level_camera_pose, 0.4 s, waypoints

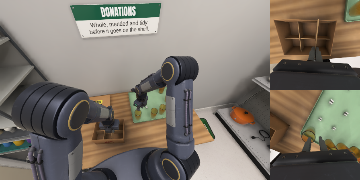R 42 675 425, -1 100 -2, 68 2 74, 26. L -150 668 247, 0 100 0, 100 0 -2, 2. Base. Head -15 47. Camera 799, 0 74 68, 100 0 0
R511669356499600498568502574026 L462667312500600500600500498002 B500500500 E500500

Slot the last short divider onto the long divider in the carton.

L463672312499600500600501504000
